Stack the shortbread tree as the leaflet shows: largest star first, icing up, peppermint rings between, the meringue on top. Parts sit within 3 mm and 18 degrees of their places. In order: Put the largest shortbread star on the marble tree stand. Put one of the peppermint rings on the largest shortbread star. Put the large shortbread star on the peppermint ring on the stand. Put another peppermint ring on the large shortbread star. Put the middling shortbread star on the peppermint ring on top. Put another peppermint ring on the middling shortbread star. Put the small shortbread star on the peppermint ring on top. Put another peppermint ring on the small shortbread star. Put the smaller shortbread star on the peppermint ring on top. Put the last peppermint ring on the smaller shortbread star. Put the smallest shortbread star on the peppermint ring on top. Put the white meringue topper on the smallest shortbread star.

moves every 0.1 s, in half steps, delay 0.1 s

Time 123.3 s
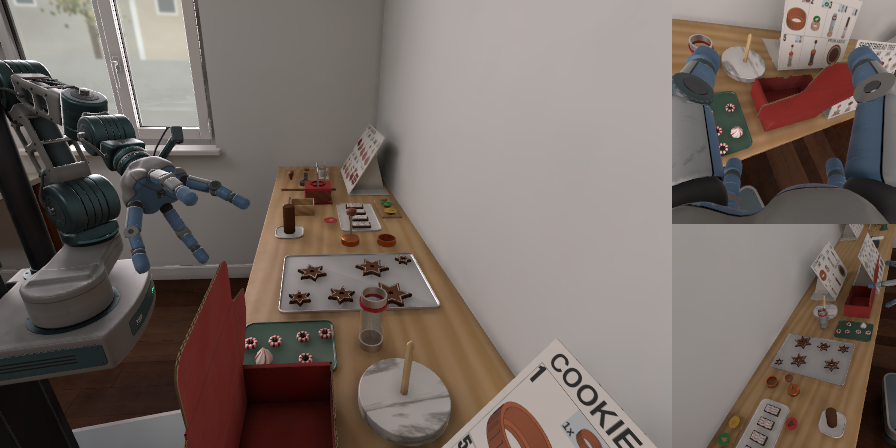C525 R444563380572549450433528431160t500407658i593500658m500593658r407500658e336513447

hold
R500494500
R500480500e500482500
R500464500e500464500
R500452500e500454500
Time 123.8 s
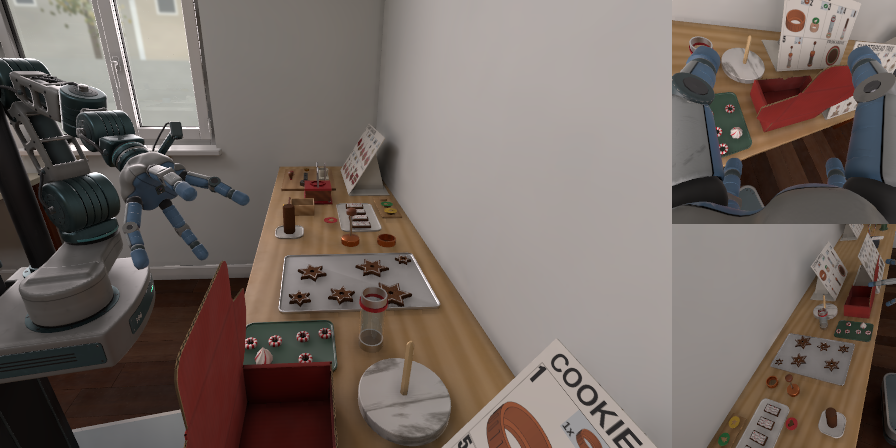C525 R444560380572549450433528431160t500407658i593500658m500593658r407500658e336512447

R500450500e500456500
R500454500e500456500
R500468498e504456498
R500486498e504474498
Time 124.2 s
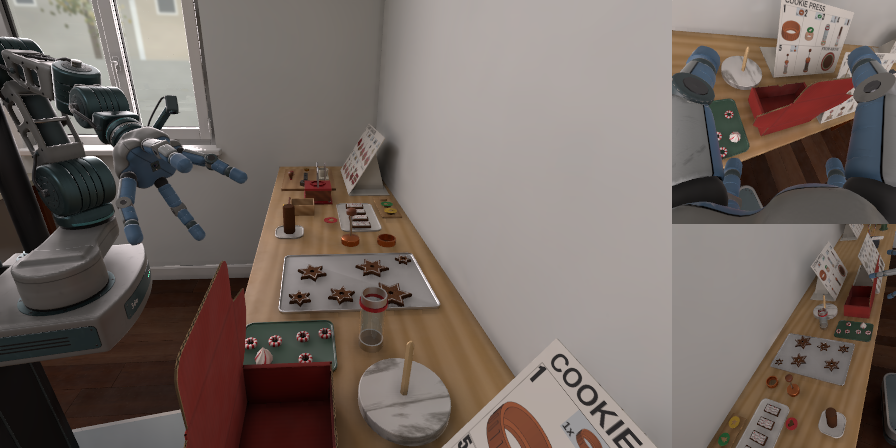C525 R444550380572549450433528431160t500407658i593500658m500593658r407500658e336502447

hold
R500500502
hold
hold
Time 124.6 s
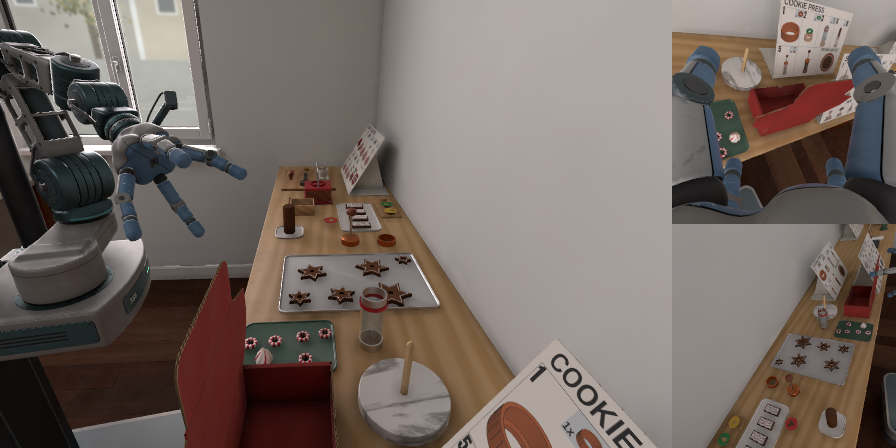C525 R444550380572549450433528431160t500407658i593500658m500593658r407500658e336499446

hold
R512502502500498502500t500512500i488500500m500488500r512500500
R528504507500498504500
R550506511500496510500t500511499i489500499m500489499r511500499
R563508520500492514500t500510499i490500499m500490499r510500499
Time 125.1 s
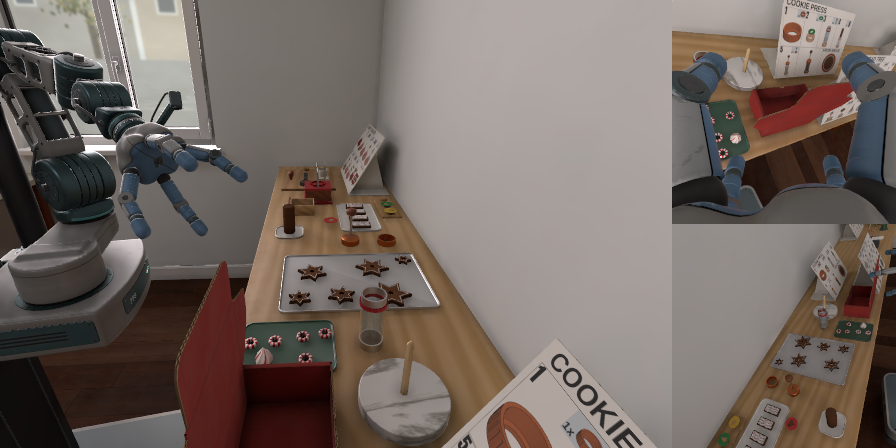C525 R446550381571550451433527430148t500417658i584500658m500584658r416500658e339499446

R557514528501488518500t500512500i489500500m500489500r511500500
R541518535503484520500t500512500i488500500m500488500r512500500
R519520539503480522500t500513500i488500500m500488500r512500500e526496499
R505522540503478524500t500512500i488500500m500488500r512500500e518500505
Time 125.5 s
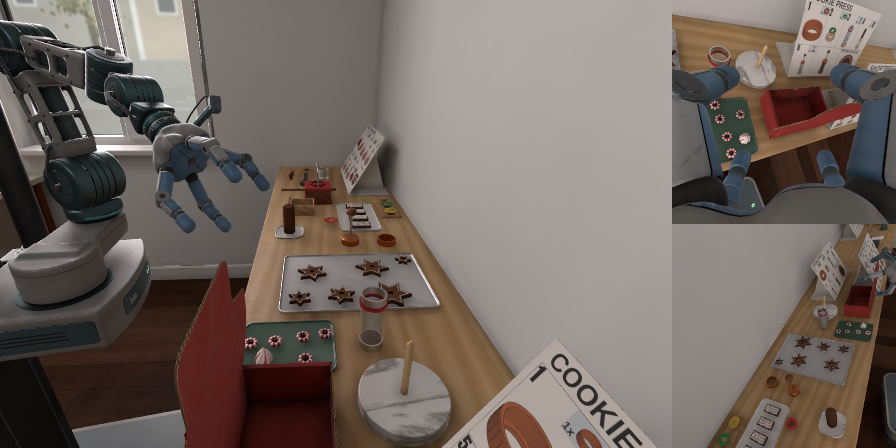C525 R458553386568559457436519425122t500430657i572500658m500572658r428500658e349496442

R509522534505476526500t500505500i488500500m500488500r512500500e524496501
R519524525505474526500t500505500i495500500m500495500r505500500
R538524515507474524500i495500500m500496500r504500500
R550524509507474522500t500509499i489500499m500489499r511500499
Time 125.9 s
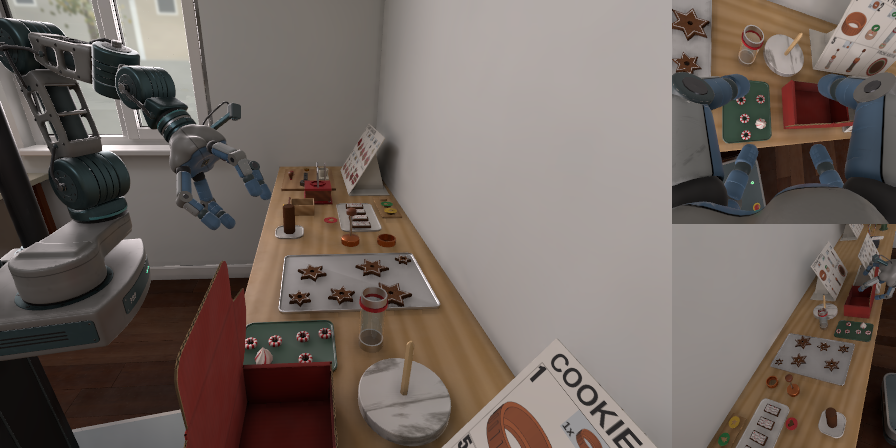C525 R460558394562572470447510416099t500441657i559500658m500559658r441500658e355495441

R558524502507472520500t500501500i499500500m500499500r501500500
R560528494507470520500i501500500m500501500r499500500
R560538486507472518500m500503500r497500500
R557548482506474514500
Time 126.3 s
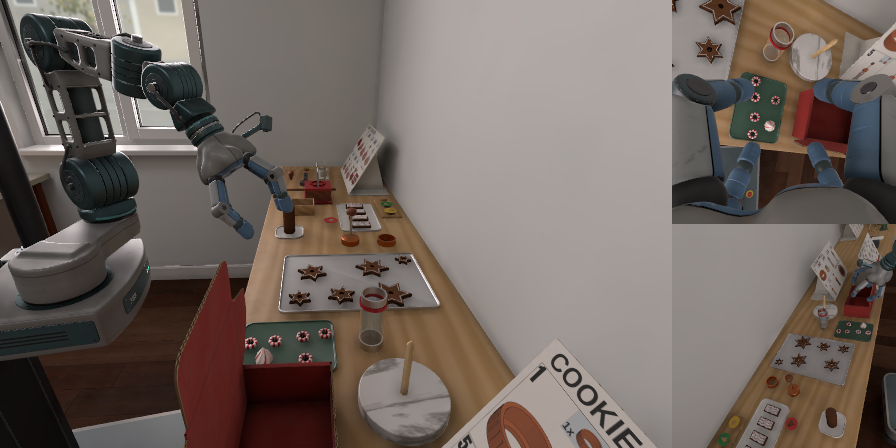C525 R471564395554583485463508407091t500445657i555500657m500555657r445500657e373494436

R549556481504478510500
R539560483504482506500
R528550487502488504500
R516534492
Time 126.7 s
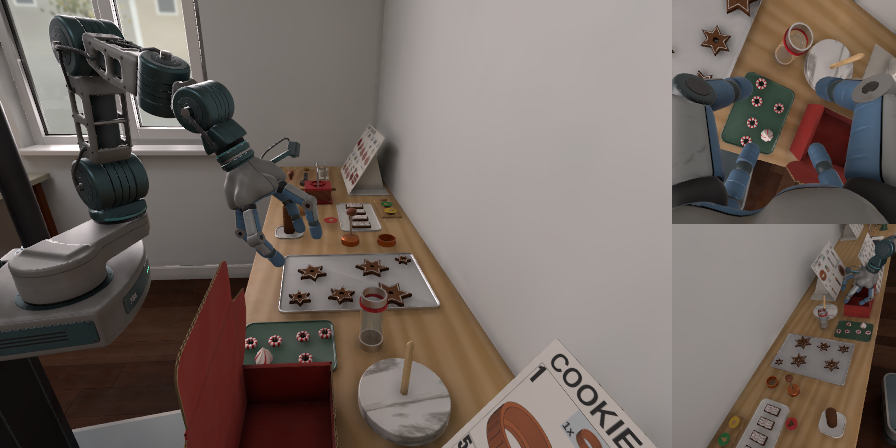C525 R481575392547588497478508403093t500444657i556500657m500556657r444500657e391496427

R506516498500498500500
hold
hold
R500498498
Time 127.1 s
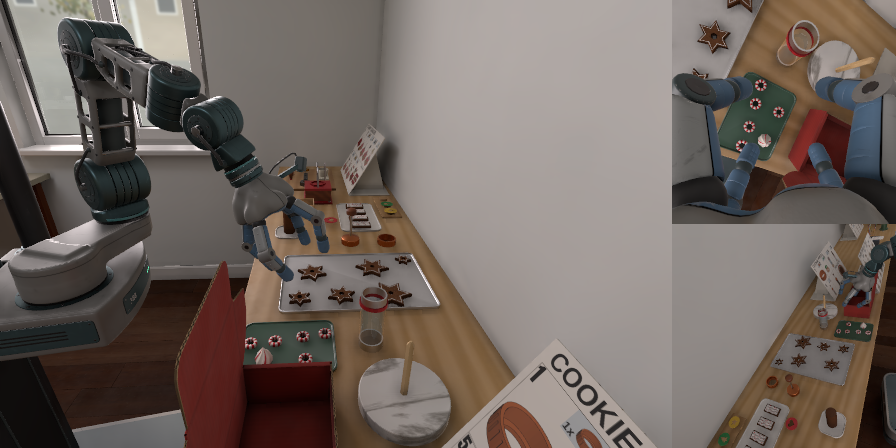C525 R484580391546589498481508402093t500444657i556500657m500556657r444500657e395497425

hold
B500500502
R500500500 B500500509
B500500520
R500500502 B500500531
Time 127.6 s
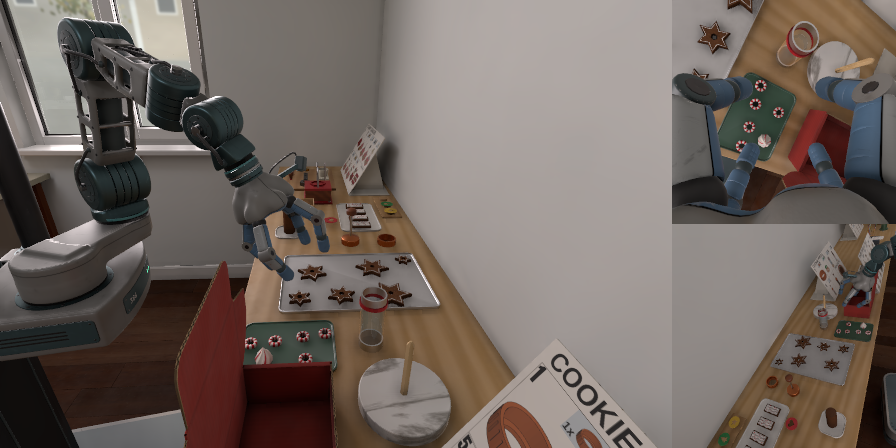C525 R484580392547588499482508402093t500444657i556500657m500556657r444500657e395497425

B500500540
R500500502 B500500549
B500500557
B500500563
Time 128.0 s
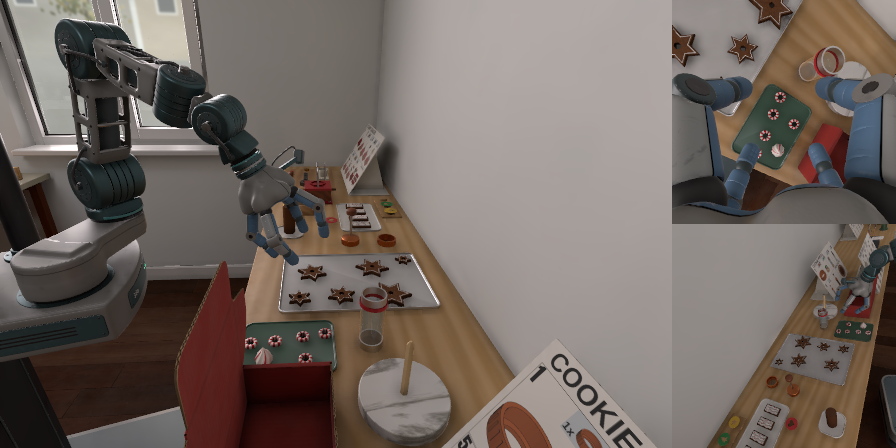C525 R483580407546588504493508401093t500444657i556500657m500556657r444500657e391497429

B500500568
R500500500 B500500573
B500500578
R499500502500498500500 B500500580
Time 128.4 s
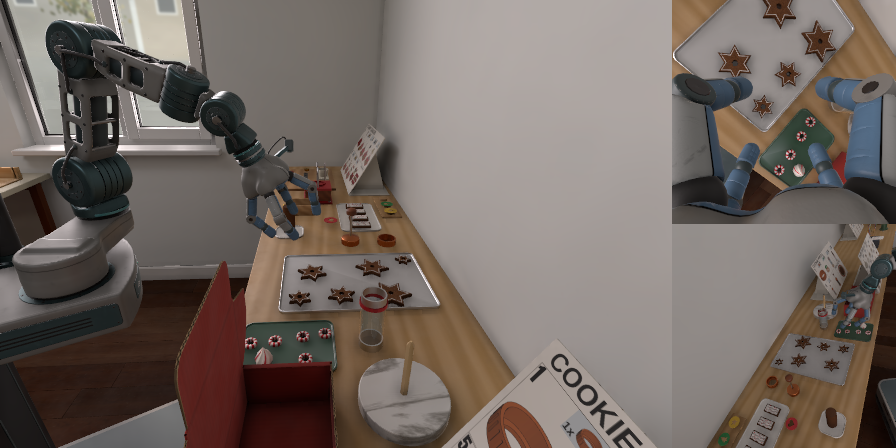C525 R477580432545588513514508401093t500444657i556500657m500556657r444500657e382497436

B500500580
B500500579
B500500578
B500500575
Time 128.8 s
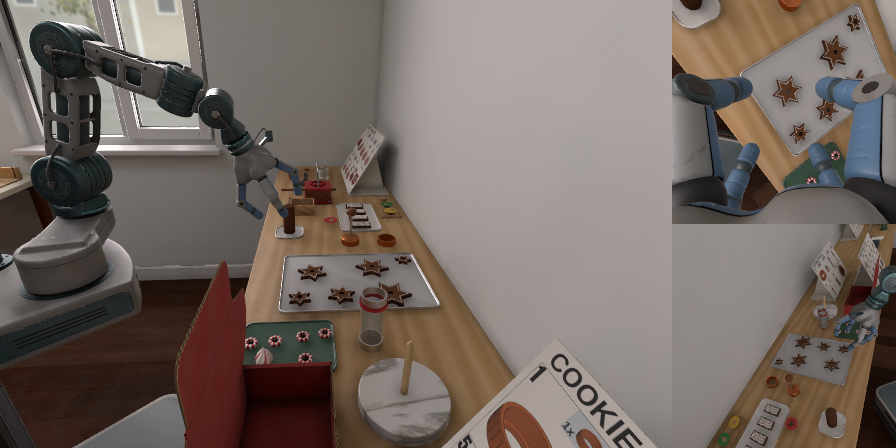C525 R463580461540588524538508408093t500444657i556500657m500556657r444500657e371497441

B500500570
B500500563
R501500499 B500500556
B500500549
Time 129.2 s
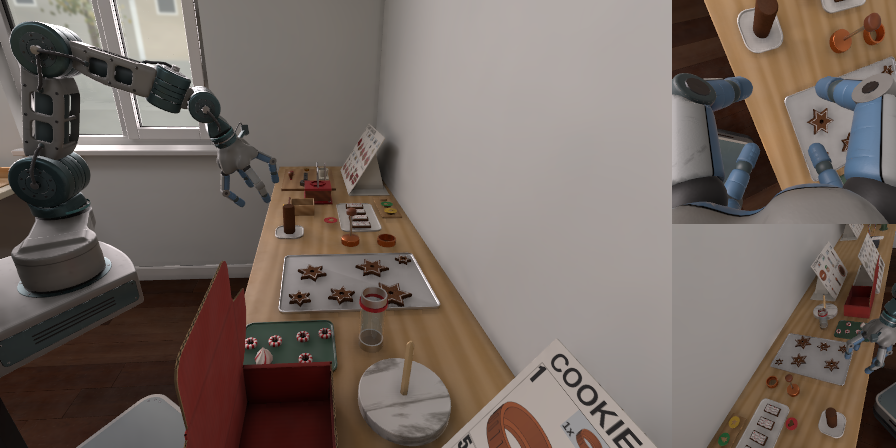C525 R446580482534588532556508418093t500444657i556500657m500556657r444500657e360497443

B500500540
R502500499 B500500531
B500500520
R502500499500502500500 B500500510
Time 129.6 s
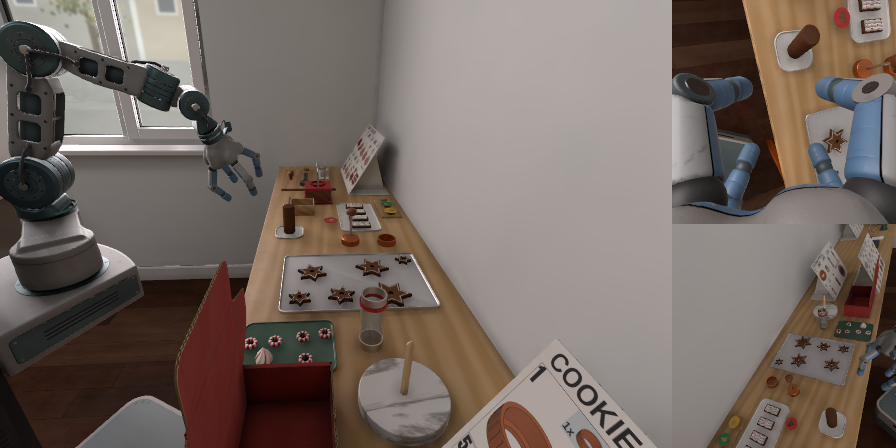C525 R434580493530588536566508426093t500444657i556500657m500556657r444500657e353497443

R502500499 B504500502
B514500500
B527500500
R502502503 B540500500
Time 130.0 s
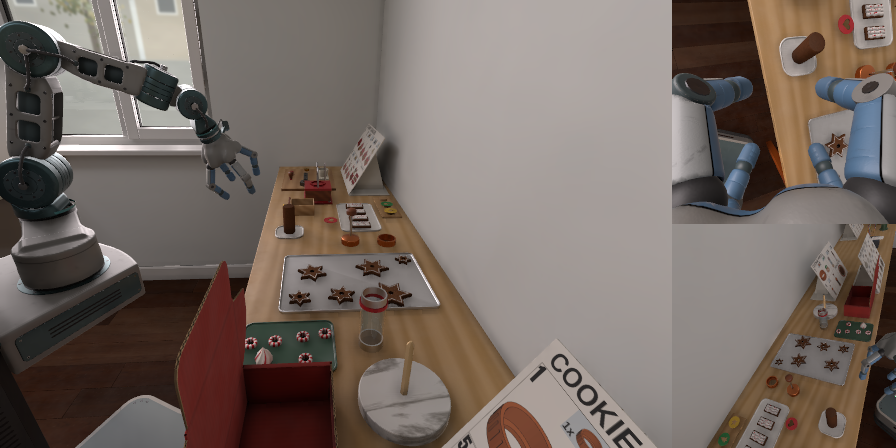C525 R433580496530588536567508426093t500444657i556500657m500556657r444500657e353497445

B550500500
B557500500
B561500501
B561500501
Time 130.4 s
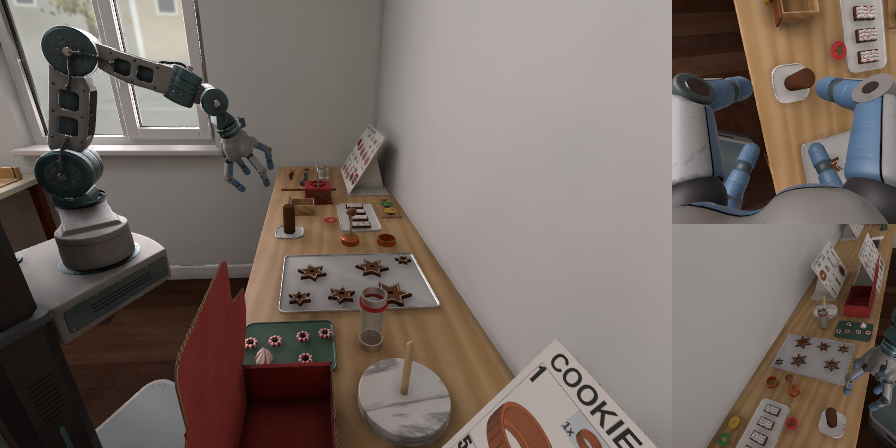C525 R442580515529588536567508426093t500444657i556500657m500556657r444500657e361497464

B558500501
B552500501
B543500501
B531500500
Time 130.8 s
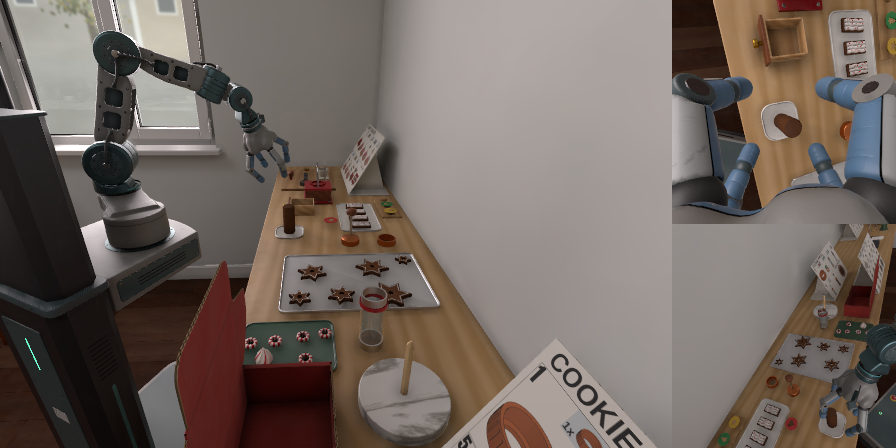C525 R451580539529589536567508427093t500444657i556500657m500556657r444500657e371497487

B518500500
B506500497
B500500488
B499500473
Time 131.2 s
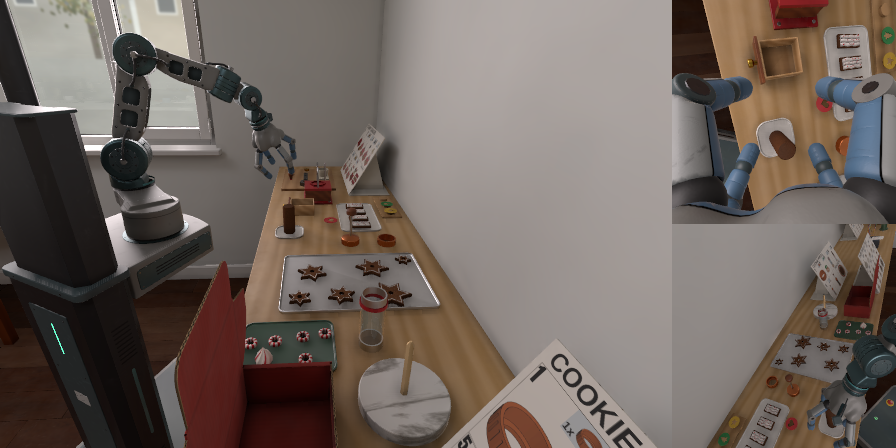C525 R455580547529589536567508426093t500444657i556500657m500556657r444500657e375497496

B500500457
R503502500 B500500444
R503500497 B499500436
B499500430
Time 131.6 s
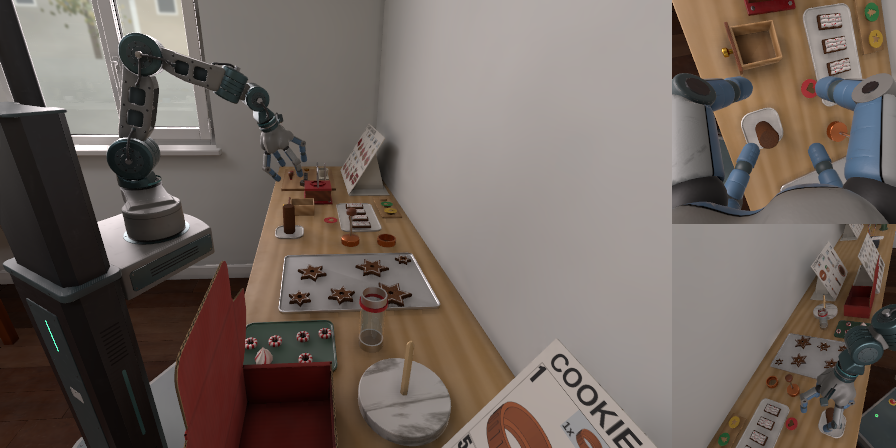C525 R466580537533588533558508419093t500444657i556500657m500556657r444500657e381497496

B500500428
B500500429
B500500433
B500500440
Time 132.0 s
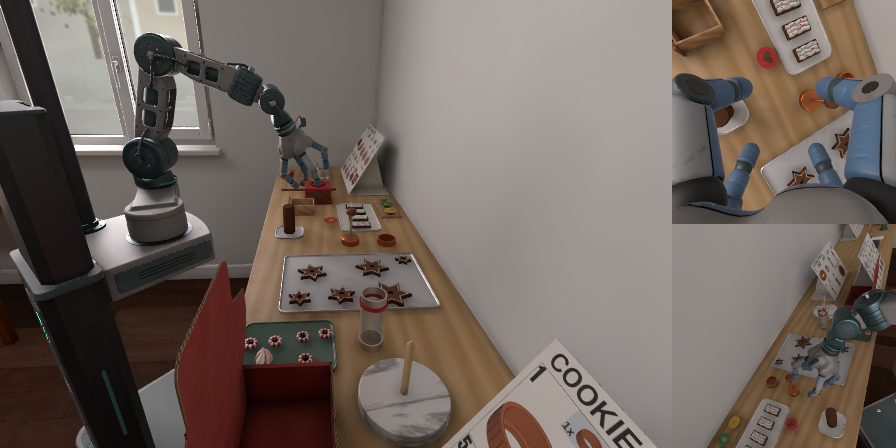C525 R484580516539589525540508409093t500444657i556500657m500556657r444500657e392497494

B500500450
B500500464
R499500502 B500500479
B500500492
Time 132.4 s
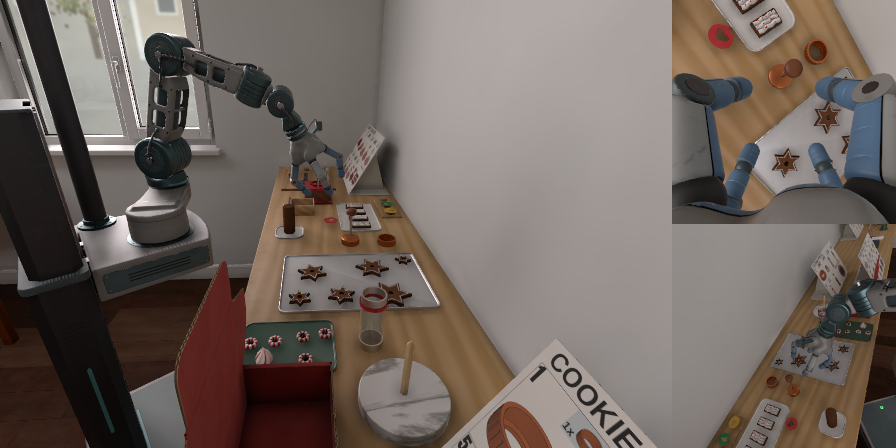C525 R494580498543588519525508404093t500444657i556500657m500556657r444500657e400497491

R498500504
B500500499
B500500497
B500500494
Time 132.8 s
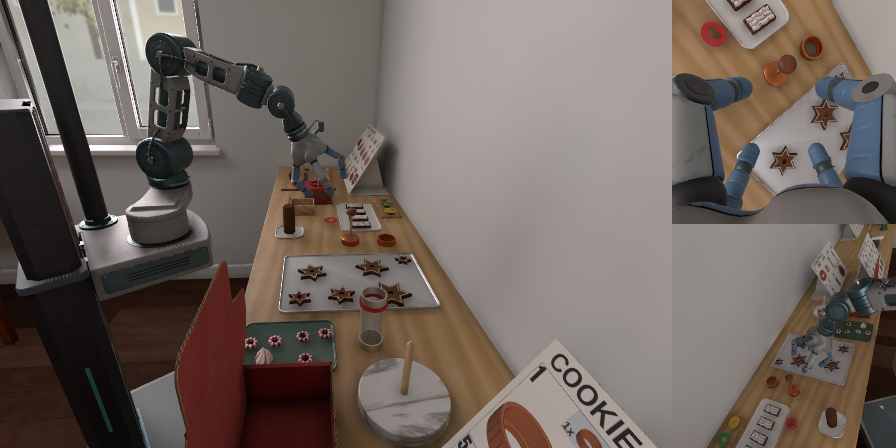C525 R495580497543588518524508403093t500444657i556500657m500556657r444500657e400497491

B500500492
B500500491
B500500490
B500500489
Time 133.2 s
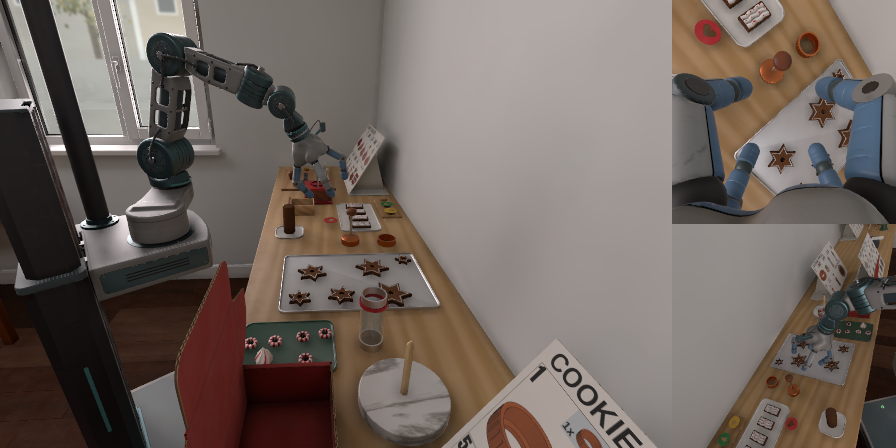C525 R496580494543588517522508403093t500444657i556500657m500556657r444500657e401497490

B500500488
B500500487
B500500486
B500500485
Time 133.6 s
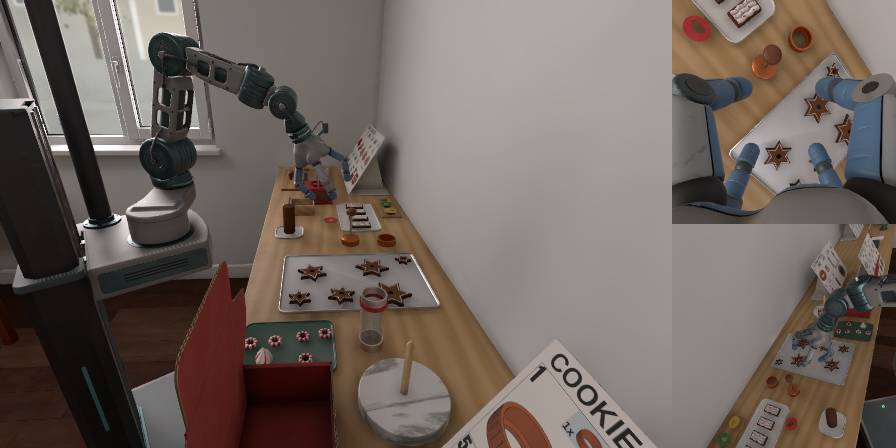C525 R498580490544588515518508402093t500444657i556500657m500556657r444500657e403497489

B500500484
B500500483
B500500483
B500500483
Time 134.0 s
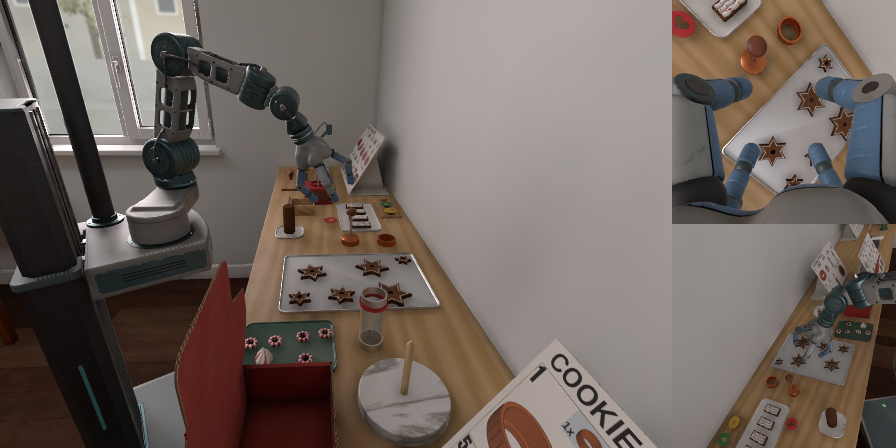C525 R500580484545588513513508401093t500444657i556500657m500556657r444500657e405497488

B500500482
B500500482
B500500482
B500500483
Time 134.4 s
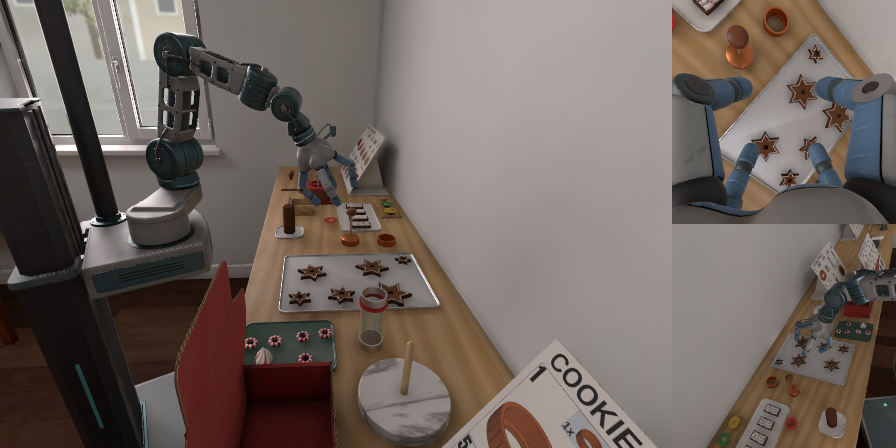C525 R502580478545588511508508401093t500444657i556500657m500556657r444500657e407497487

B500500483
B500500484
B500500484
B500500485
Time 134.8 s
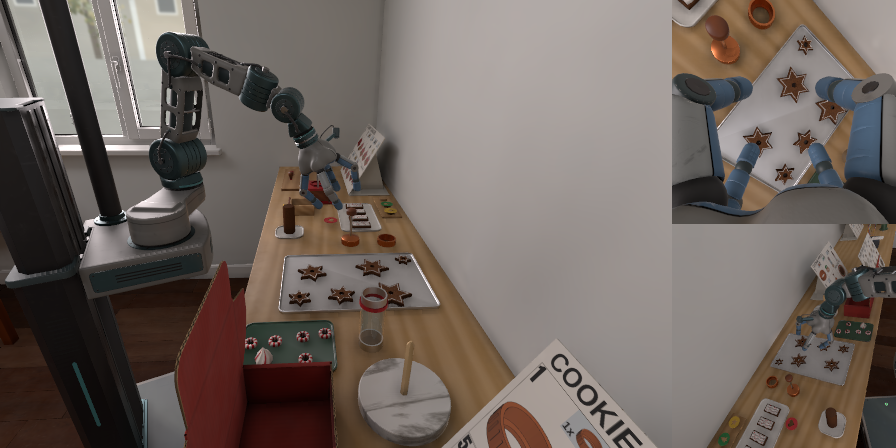C525 R503580471546588508503508400093t500444657i556500657m500556657r444500657e409497485

B500500485
B500500486
B500500487
B500500489
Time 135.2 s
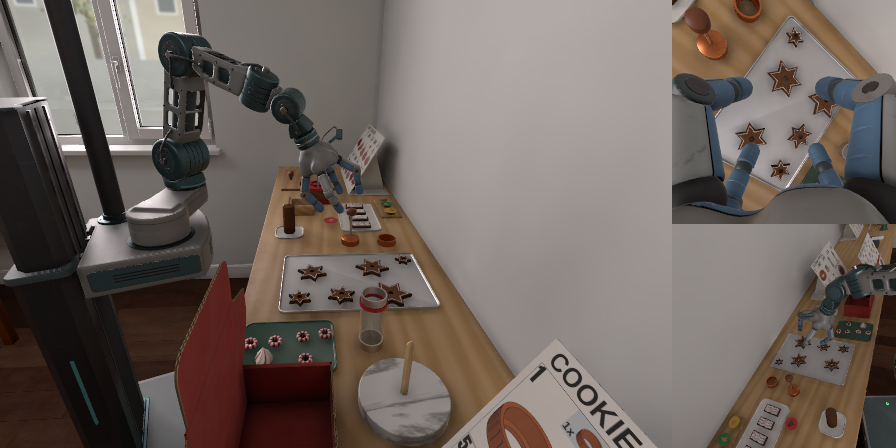C525 R505580466546588506498508400093t500444657i556500657m500556657r444500657e411497484

B500500490
B500500491
B500500492
B500500494
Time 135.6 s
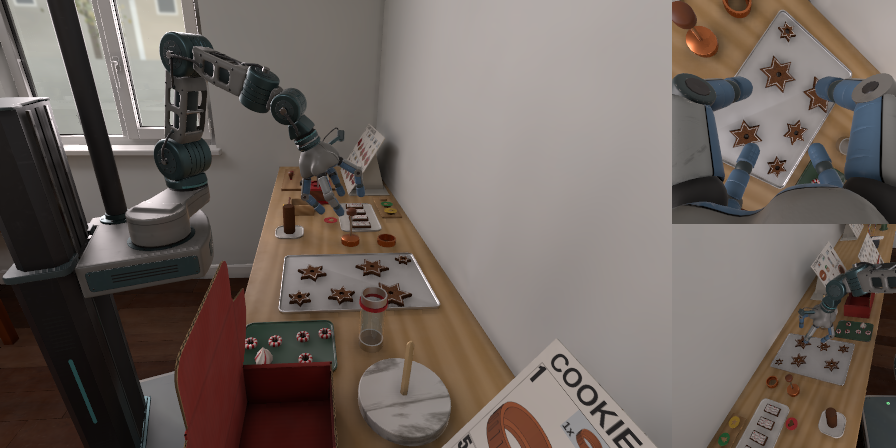C525 R505580462546588505495508400093t500444657i556500657m500556657r444500657e412497482

B500500496
B500500497
hold
hold
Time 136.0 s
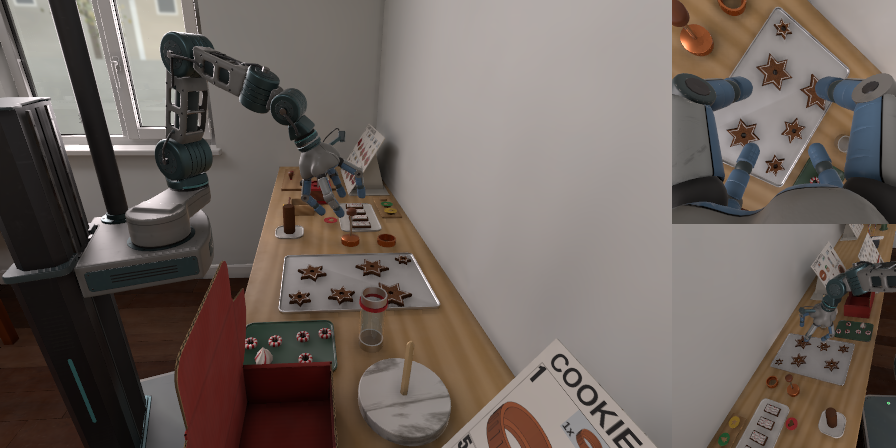C525 R505580460546588504494508401093t500444657i556500657m500556657r444500657e413497482

hold
hold
hold
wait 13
R505506495498496500500
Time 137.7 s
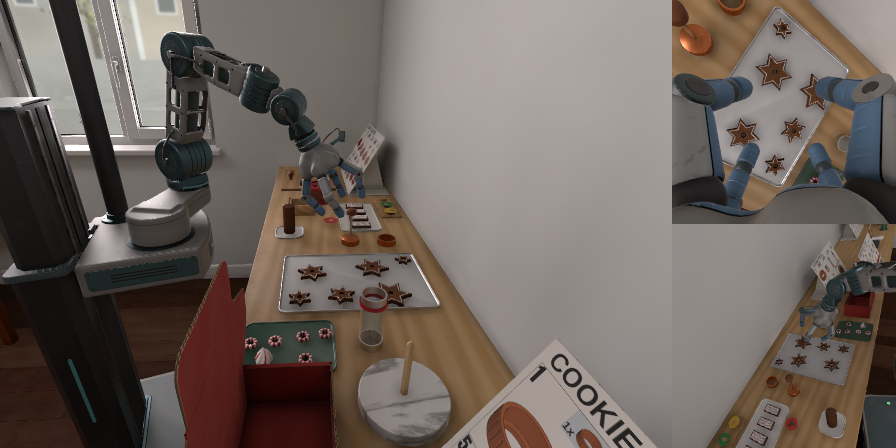C525 R505580460546588504494508401093t500444657i556500657m500556657r444500657e413497482

R510516489494492499500
R519530483488486498500
R528540476484478497500
R535548471482474497500
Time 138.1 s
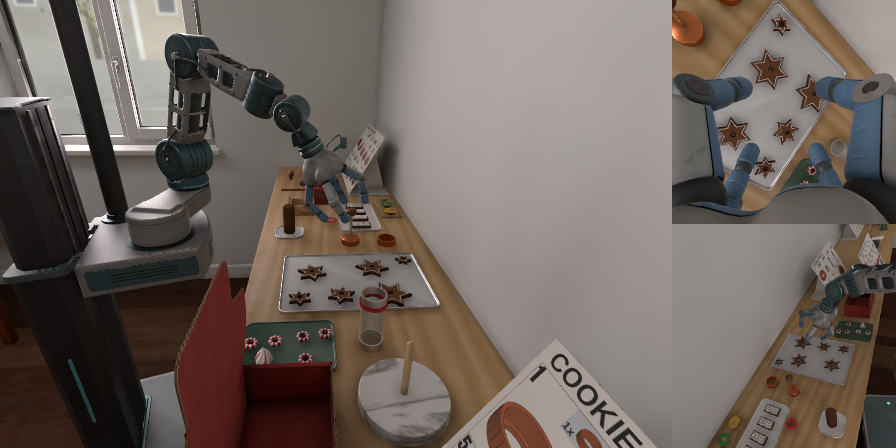C525 R508584457547588503502502400093t500444657i556500657m500556657r444500657e416497481

R538554466480472497500
R538556466478470497500
R538556466478470497500
R538556464478470497500
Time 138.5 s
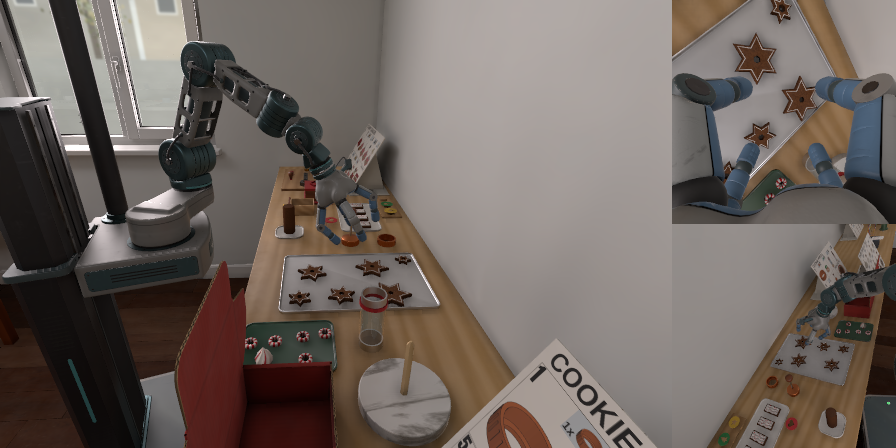C525 R516596450548588500523487403093t500444657i556500657m500556657r444500657e427502475

R538556464478470497500
R538556464480470499500
R540556466480470499500
R538556468480472501500e547546475
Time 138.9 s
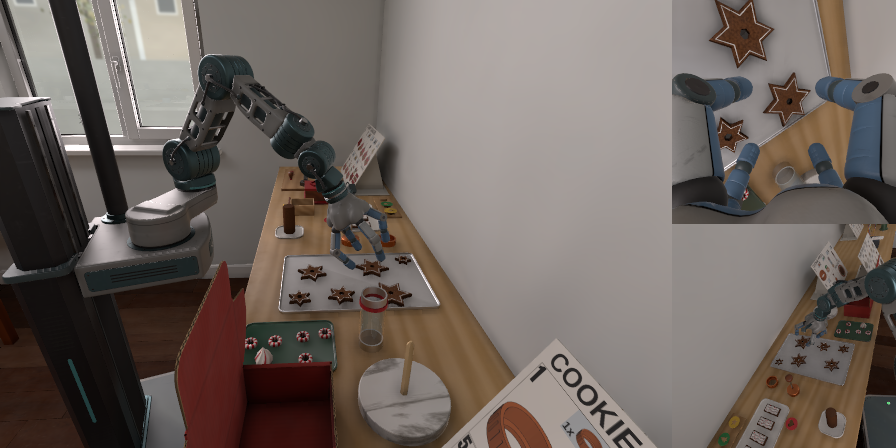C525 R524608442549587497543474414093t500444657i556500657m500556657r444500657e438508469

R535552469481474503500e546544477
R532542477486478510500
R531536483493486519500
R528526490498492528500
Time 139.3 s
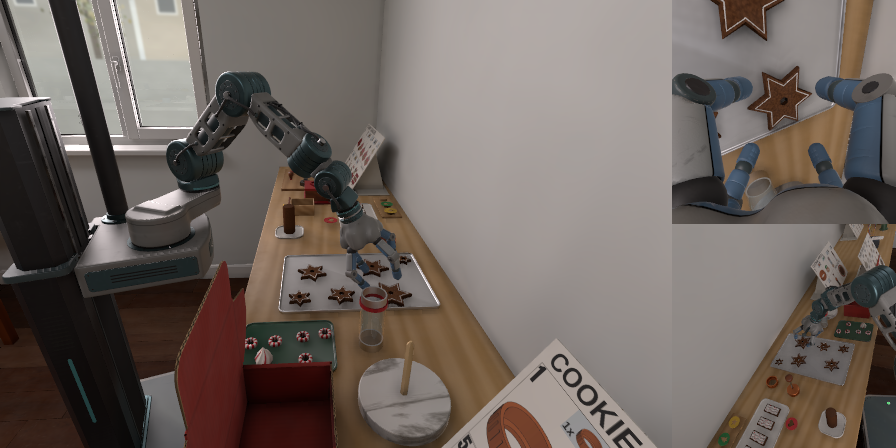C525 R531618436544590496559467426093t500444657i556500657m500556657r444500657e448517464

R523520494501498533500
R523518498503500535500
R523518498502500537500
R523514498503500535500
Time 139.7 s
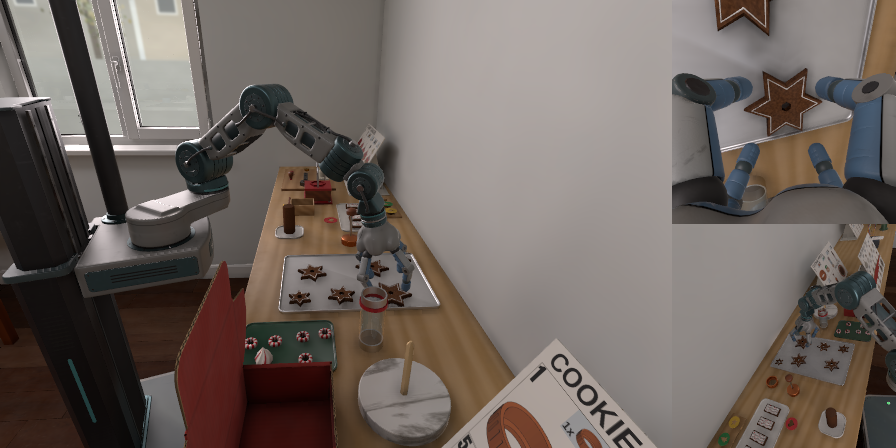C525 R536623435522598498567483428093t500444657i556500657m500556657r444500657e462523462

R518512499503500531500
R512510500502500523500
R508508499500500514500
hold
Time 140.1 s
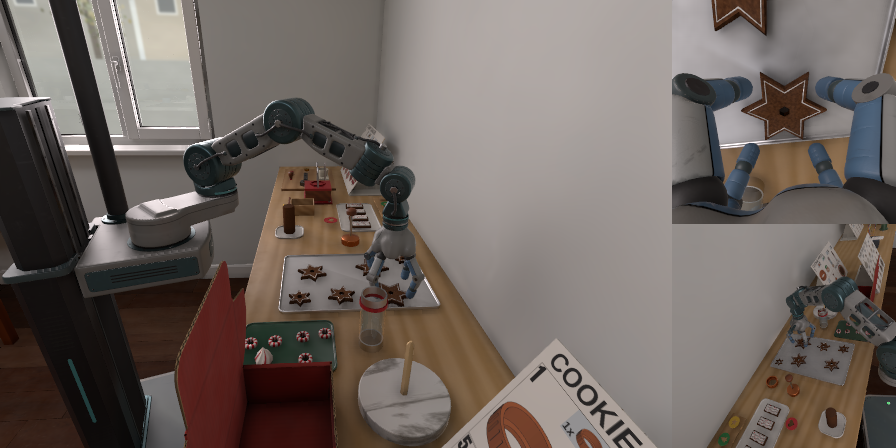C525 R539625435502600500569499427093t500444657i556500657m500556657r444500657e475530459

hold
hold
R500506502t500501500i498500500m500498500r502500500
R500512502t500504500i494500500m500494500r506500500
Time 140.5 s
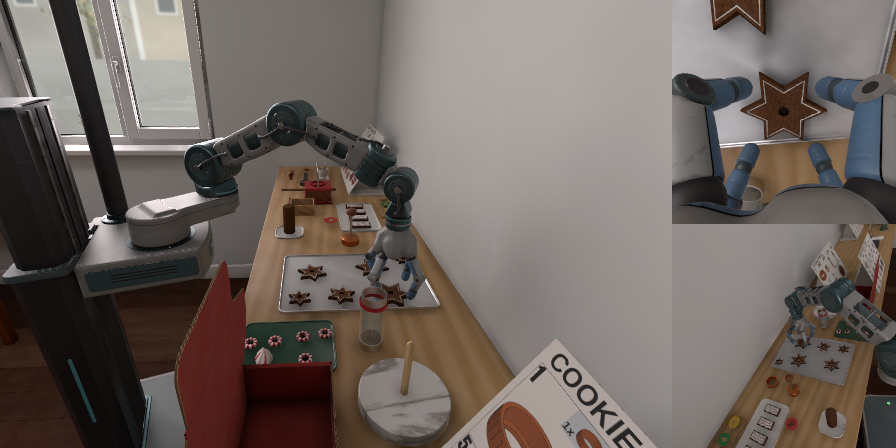C525 R539626435500600499569499427093t500444657i556500657m500556657r444500657e477531458

R500518502t500501500i499500500m500499500r501500500
R500522502
R500522500
R500518500
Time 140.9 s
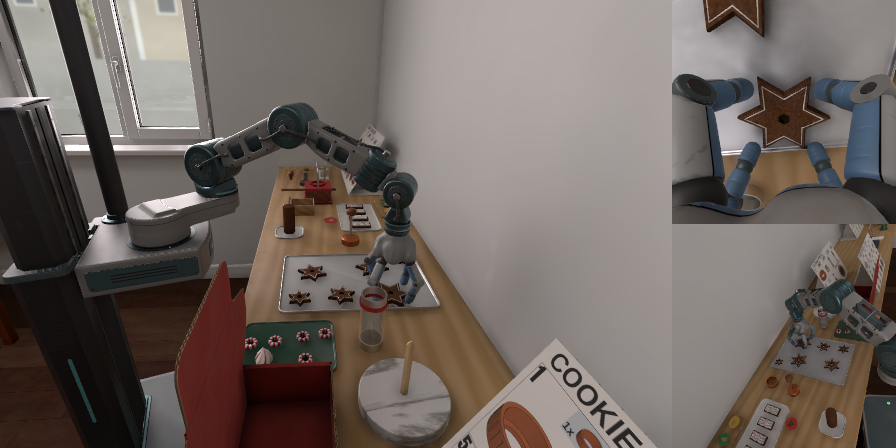C525 R539630435500600499569499428090t500445657i554500657m500554657r446500657e477533458

R500514500
R500510500
hold
R500508500500502500500
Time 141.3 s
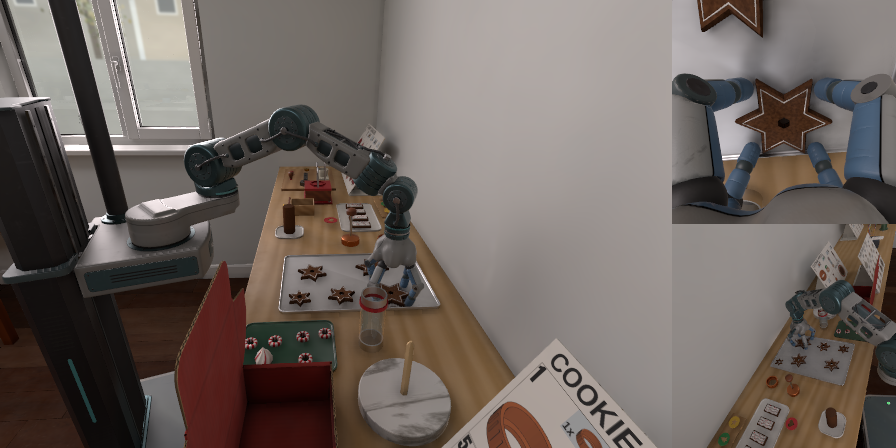C525 R539631435500600500569500428090t500445657i555500657m500555657r445500657e478534458

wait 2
R500506500
R500504500t500506500i494500500m500494500r506500500
Rt500512500i488500500m500488500r512500500
Rt500512500i488500500m500488500
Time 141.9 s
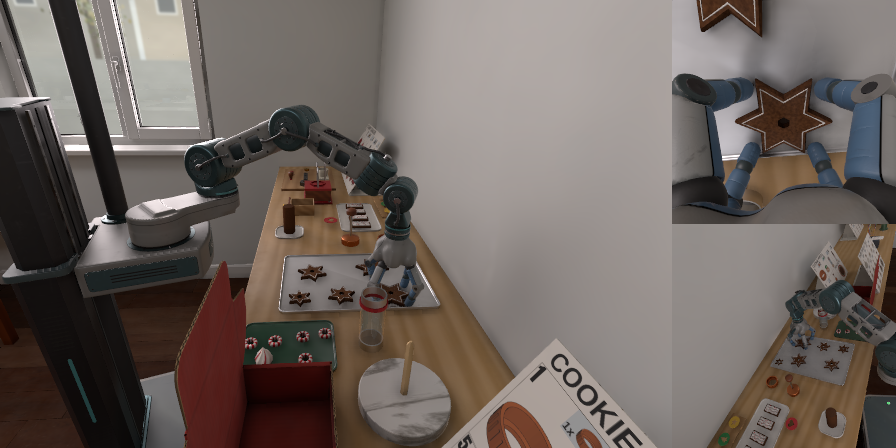C525 R539631435500600500569500427089t500446657i554500657m500554657r446500657e478534457

R498504500t500501500i499500500m500499500r501500500
Rt500500499i497500499m500497499r503500499
hold
hold
Rr503500500
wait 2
R500498500
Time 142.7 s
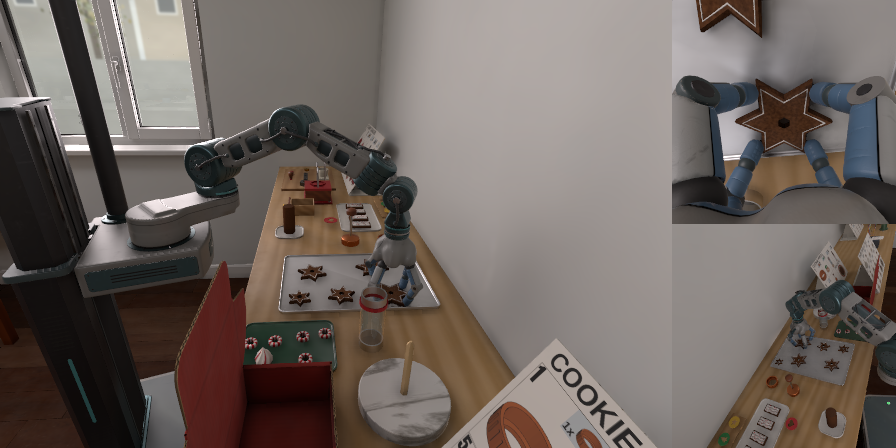C525 R539631435500600500568499427078t500451657i549500657m500548657r451500657e478534458

R498490500
R494480499
R484474499
R462478498t500503501i497500500m500495500r505500500e468478509
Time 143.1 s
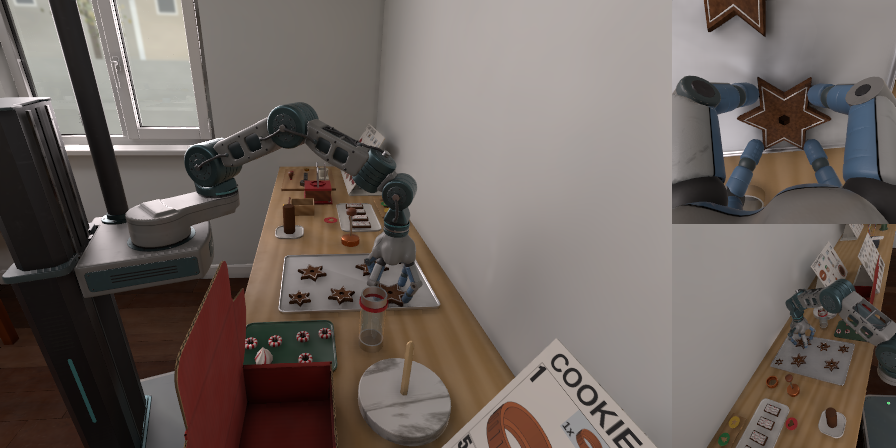C525 R538629435500600500568499427076t500452657i546500657m500547657r453500657e477532458

R440486496i497500500
R422492496t500503501i497500501m500497501r504500501
R414498494t500505500i496500500m500497500r504500500
R420500495t500502500i499500500m500499500r502500500
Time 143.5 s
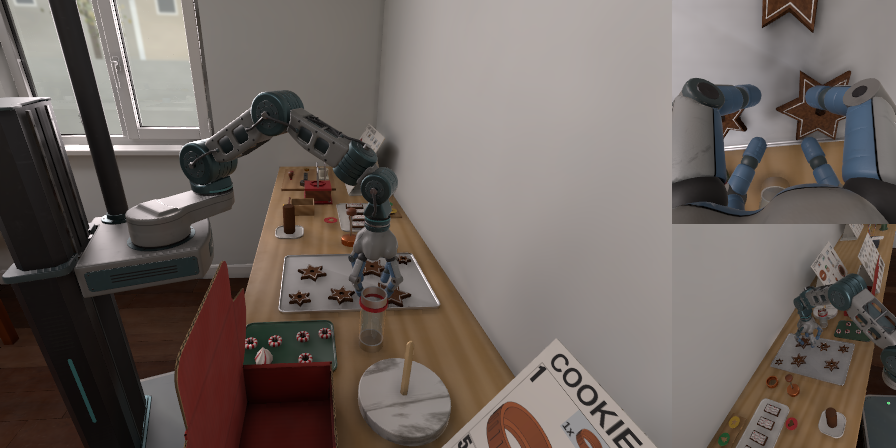C525 R525626434501600500568499427068t500455658i543500657m500543657r457500658e468526460

R452500498t500503500i498500500m500498500r502500500
R484500499t500503499i496500499m500496499r505500499
Rt500502500i499500500m500499500r501500500
R500500500500500500500t500495500i505500500m500506500r494500500
